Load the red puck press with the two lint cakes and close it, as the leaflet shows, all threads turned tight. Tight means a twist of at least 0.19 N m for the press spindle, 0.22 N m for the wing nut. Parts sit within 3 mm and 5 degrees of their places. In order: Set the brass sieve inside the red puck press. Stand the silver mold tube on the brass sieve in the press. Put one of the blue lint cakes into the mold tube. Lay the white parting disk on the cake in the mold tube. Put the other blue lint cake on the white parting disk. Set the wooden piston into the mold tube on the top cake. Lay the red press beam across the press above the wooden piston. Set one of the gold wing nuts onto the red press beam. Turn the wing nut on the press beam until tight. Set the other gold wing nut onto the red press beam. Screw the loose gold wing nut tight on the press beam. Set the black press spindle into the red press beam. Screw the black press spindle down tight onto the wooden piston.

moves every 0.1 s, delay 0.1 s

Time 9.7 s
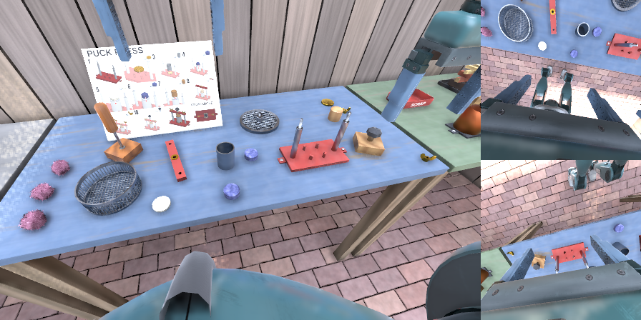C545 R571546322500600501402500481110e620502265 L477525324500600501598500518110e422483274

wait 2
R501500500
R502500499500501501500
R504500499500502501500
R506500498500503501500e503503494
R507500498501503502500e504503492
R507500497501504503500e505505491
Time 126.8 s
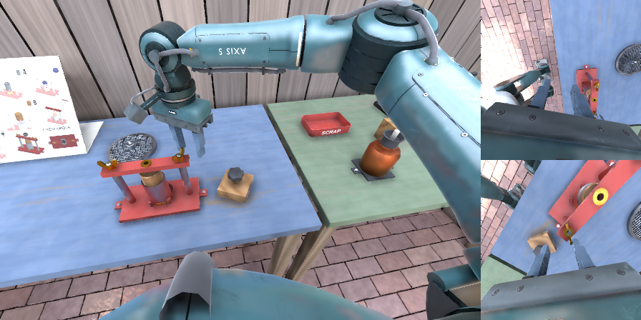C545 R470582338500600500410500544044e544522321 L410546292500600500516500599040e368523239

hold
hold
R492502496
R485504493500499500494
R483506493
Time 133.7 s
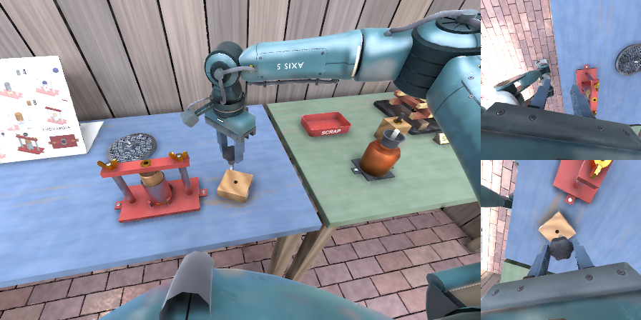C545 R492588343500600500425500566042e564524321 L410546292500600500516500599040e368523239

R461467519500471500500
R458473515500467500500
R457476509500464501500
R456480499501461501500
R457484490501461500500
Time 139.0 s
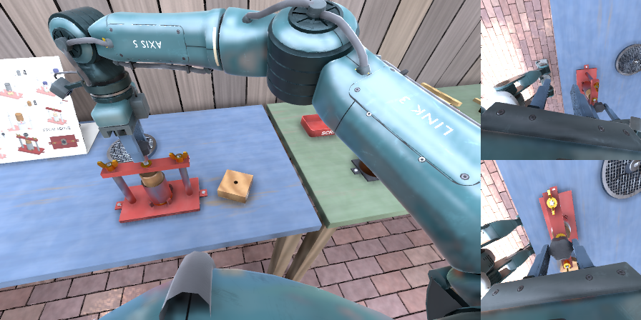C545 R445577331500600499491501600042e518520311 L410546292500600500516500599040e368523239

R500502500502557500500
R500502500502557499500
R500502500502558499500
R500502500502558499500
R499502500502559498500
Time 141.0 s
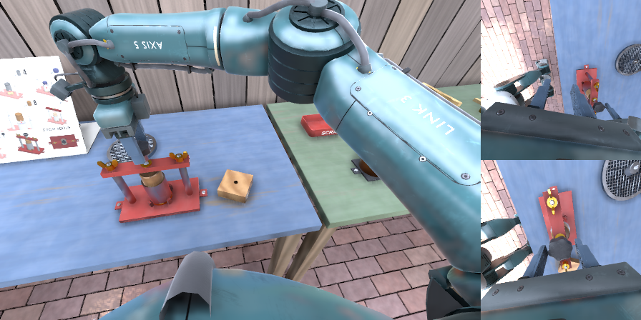C545 R445577332500600500467500594053e518520312 L410546292500600500516500599040e368523239

R499500500499442499500
R499500500499442499500
R499500500499442500500
R499500500499442500500
R499501500500442500500
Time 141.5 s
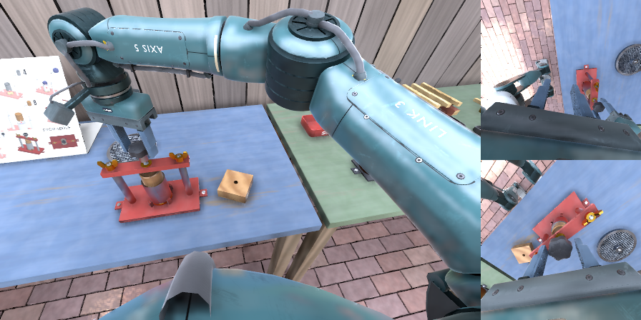C545 R445577332500600500402500517053e518523312 L410546292500600500516500599040e368523239

R499500499500441500500
R500500500500450499479
R500500500500489499500
R500500500500532500500e498496499
R500500500500554501500
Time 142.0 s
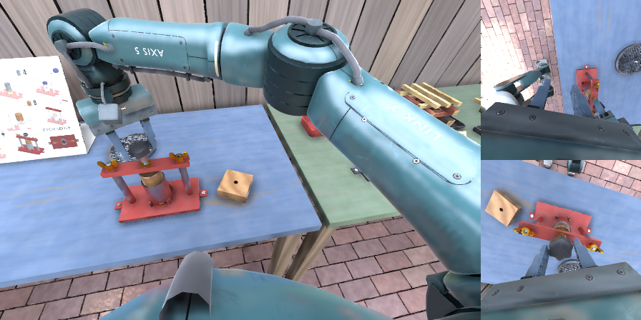C545 R445577332500600500419500442044e517525312 L410546292500600500516500599040e368523239

R500500500501558501500
R500500500501558501500
R500500499501558501500
R500500499501558501500
R499500499501558501500
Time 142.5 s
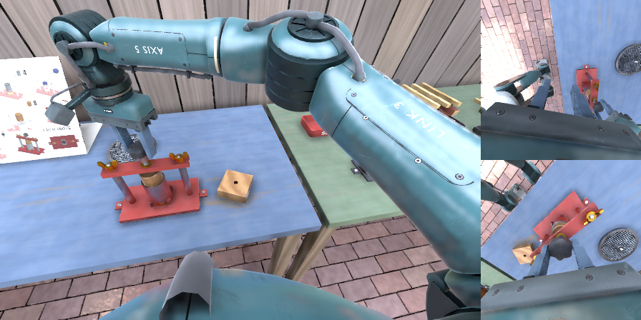C545 R445578332501600500408501539043e517523312 L410546292500600500516500599040e368523238

R499500499502558501500
R499500499502558501500e500491498
R499500500502558500500
R499500500502558500500
R498500500503559500500
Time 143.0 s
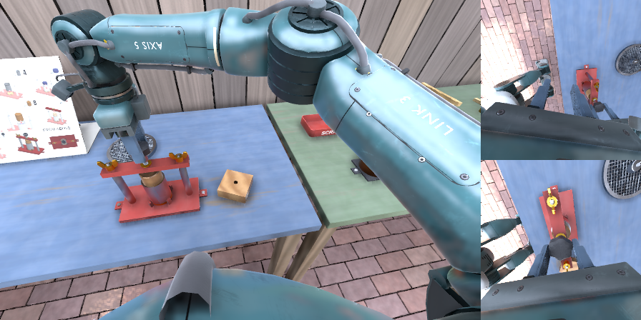C545 R446578331500600498489502599043e517520311 L410546292500600500516500599040e368523239

R498500500503559500500
R498500501503558500500
R498500501503557499500
R498500501503558499500
R499500501503558499500
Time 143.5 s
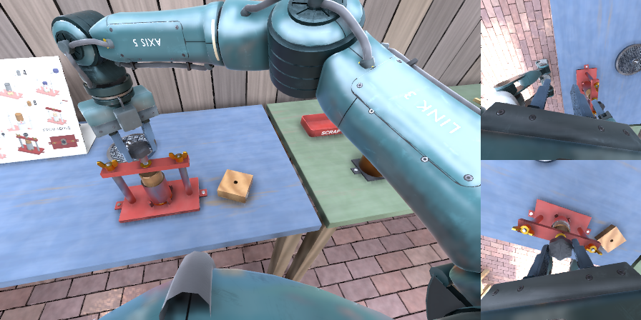C545 R445578331499600498582502558043e517518310 L410546292500600500516500599040e368523239

R499500502502558499500
R499500502502555498500
R499500502502535498500
R500500502501513498500
hold
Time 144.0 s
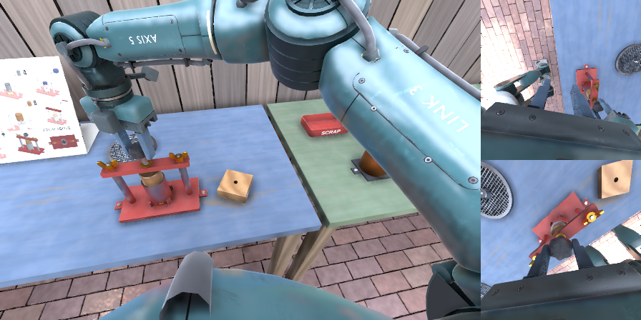C545 R445578331499600499595501469043e517515309 L410546292500600500516500599040e368523239

hold
R500500500500500500500
hold
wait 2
R500500501500476499511
R501500501500452498500
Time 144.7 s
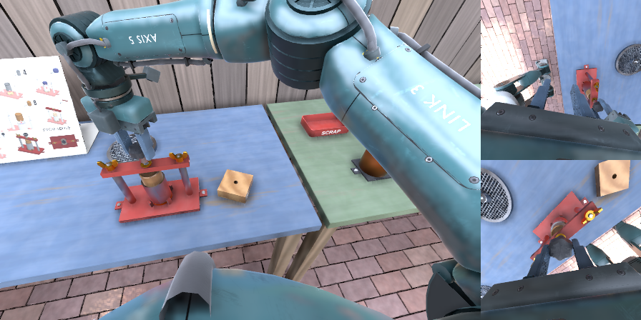C545 R445578331499600499594501467043e517514309 L410546292500600500516500599040e368523239

R501500501500442499500
R501500501500443500500
R501500501500443500500
R500500500500443499500
R500501500499442499500
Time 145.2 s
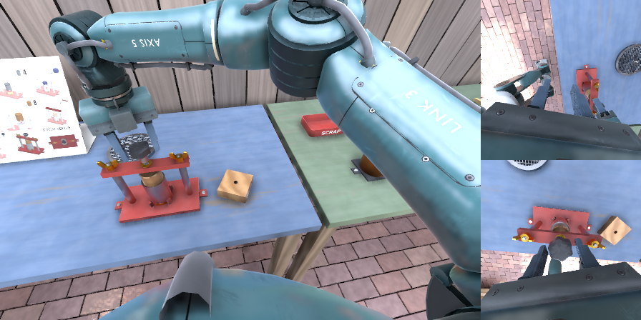C545 R445578331500600500581500559054e518518311 L410546292500600500516500599040e368523239

R500500501499442499500
R500500501499442500500
R500500500499443500500
R500500500499442500500
R500500501500442500500
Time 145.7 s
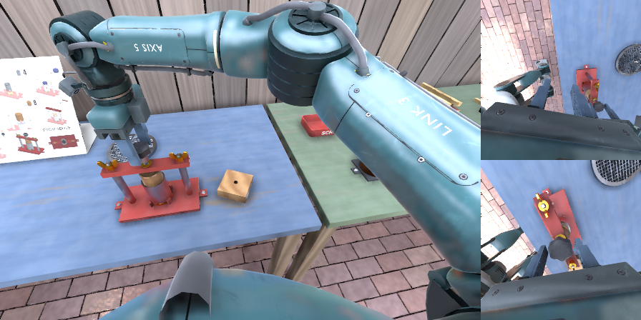C545 R445578331500600500489500599054e518521312 L410546292500600500516500599040e368523239

R500500501500442500500
R500500501500443499500e499501500
R499500500499443499500
R499500500499443500500
R499500500499442500500
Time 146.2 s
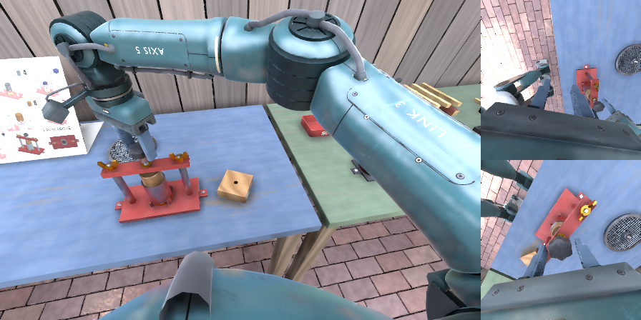C545 R445578332500600500408500540054e518523312 L410546292500600500516500599040e368523239

R499500500500443499500
R499500500500443499500
R499500499499450500479
R500500500499489500500
R501500500500532500500
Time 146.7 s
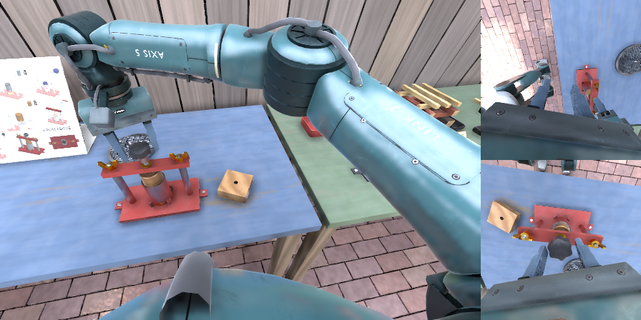C545 R445578332500600500418500443051e518525312 L410546292500600500516500599040e368523239

R500501500501554500500
R500501500501559500500
R500501499501559500500
R500501499501559500500
R500501499501558500500e500492498
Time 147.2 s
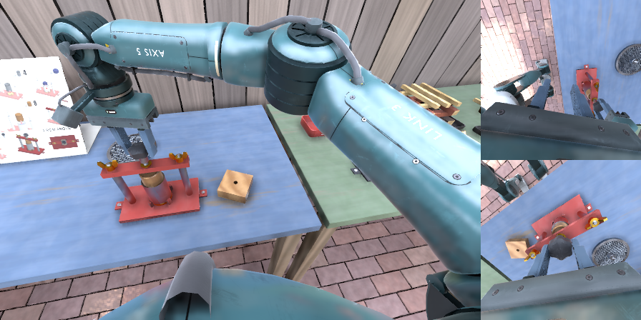C545 R445578332500600499403500523043e518524312 L410546292500600500516500599040e368523238

R499501499502557500500
R499501499502558500500
R499501499502559500500
R499501499501558500500
R498501500502558500500
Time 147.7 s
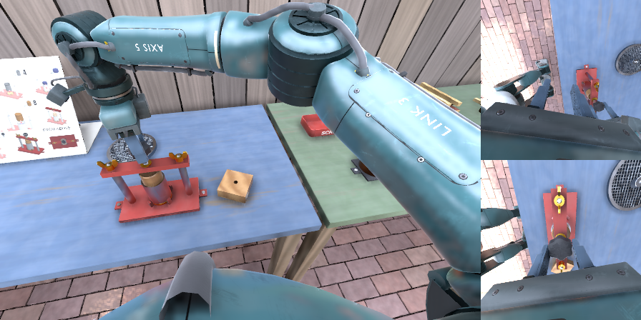C545 R446578332500600499473501596043e518521312 L410546292500600500516500599040e368523239

R498501500502558500500
R498501500502558500500
R498501501502558500500
R498501501503559500500
R498501501503558499500
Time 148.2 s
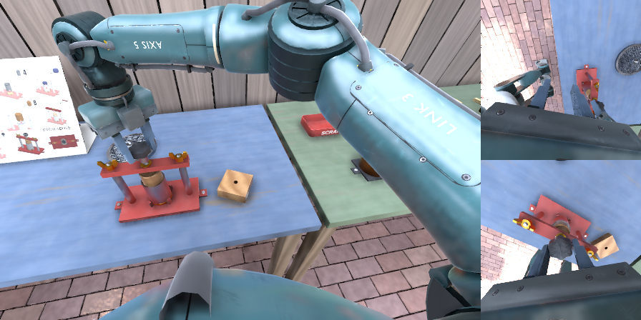C545 R445578331500600498571502571042e518519311 L410546292500600500516500599040e368523239

R498501502502559499500
R499501502502559499500
R499501502502551499511
R500501502501511498500
R500500501500468499500
